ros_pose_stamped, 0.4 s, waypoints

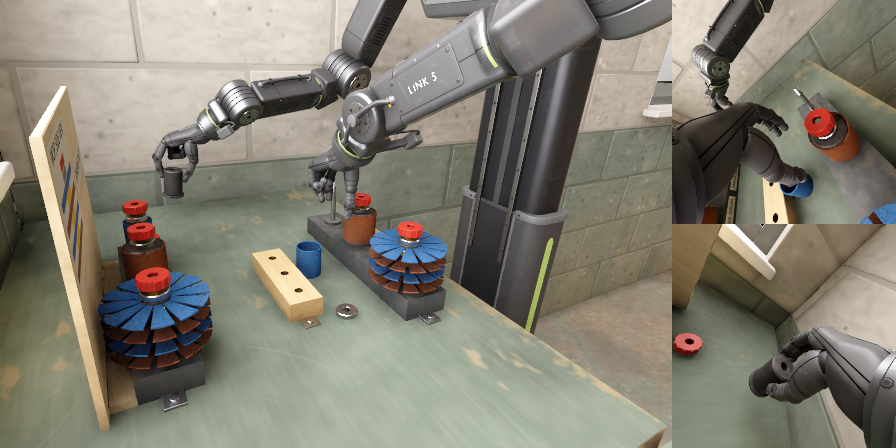R 557 -294 104, 25 -11 -96, 89 -37 27, 30, tips 12 16 104, 20 60 105, 6 58 105, -8 33 49, -18 33 44. L 344 16 116, -1 -10 -100, -7 99 -10, 57, tips 13 -4 105, 20 -74 105, 5 -73 105, -8 -34 55, -18 -33 50. Base. Camera 658 595 358, -44 -81 -39, -89 46 4
right_pose: {position: {x: 0.5572, y: -0.2938, z: 0.1040}, orientation: {x: 0.825, y: 0.549, z: 0.073, w: 0.114}}
right_gripper: {position: 0.0298}
right_thumb: {thumb_x: 0.0123, thumb_y: 0.0165, thumb_z: 0.1043}
right_index: {index_x: 0.0205, index_y: 0.0595, index_z: 0.1053}
right_middle: {middle_x: 0.0056, middle_y: 0.0583, middle_z: 0.1049}
right_ring: {ring_x: -0.0081, ring_y: 0.0333, ring_z: 0.0487}
right_little: {little_x: -0.0179, little_y: 0.0332, little_z: 0.0442}
left_pose: {position: {x: 0.3436, y: 0.0160, z: 0.1162}, orientation: {x: 0.034, y: -0.998, z: 0.050, w: 0.006}}
left_gripper: {position: 0.0565}
left_thumb: {thumb_x: 0.0129, thumb_y: -0.0044, thumb_z: 0.1047}
left_index: {index_x: 0.0200, index_y: -0.0737, index_z: 0.1052}
left_middle: {middle_x: 0.0054, middle_y: -0.0734, middle_z: 0.1050}
left_ring: {ring_x: -0.0081, ring_y: -0.0341, ring_z: 0.0554}
left_little: {little_x: -0.0180, little_y: -0.0331, little_z: 0.0502}
base: {forward: 0.0000, left: 0.0000, turn_left: 0.000}

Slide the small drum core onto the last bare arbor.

right_pose: {position: {x: 0.4982, y: -0.2492, z: 0.1313}, orientation: {x: 0.815, y: 0.554, z: 0.095, w: 0.142}}
right_gripper: {position: 0.0152}
right_thumb: {thumb_x: 0.0136, thumb_y: 0.0314, thumb_z: 0.1013}
right_index: {index_x: 0.0193, index_y: 0.0518, index_z: 0.1035}
right_middle: {middle_x: 0.0055, middle_y: 0.0525, middle_z: 0.1030}
right_ring: {ring_x: -0.0082, ring_y: 0.0342, ring_z: 0.0479}
right_little: {little_x: -0.0178, little_y: 0.0340, little_z: 0.0440}
left_pose: {position: {x: 0.3918, y: 0.0224, z: 0.0898}, orientation: {x: -0.015, y: -0.996, z: 0.089, w: 0.001}}
left_gripper: {position: 0.0569}
left_thumb: {thumb_x: 0.0130, thumb_y: -0.0045, thumb_z: 0.1048}
left_index: {index_x: 0.0198, index_y: -0.0740, index_z: 0.1050}
left_middle: {middle_x: 0.0047, middle_y: -0.0740, middle_z: 0.1050}
left_ring: {ring_x: -0.0081, ring_y: -0.0341, ring_z: 0.0549}
left_little: {little_x: -0.0179, little_y: -0.0331, little_z: 0.0503}
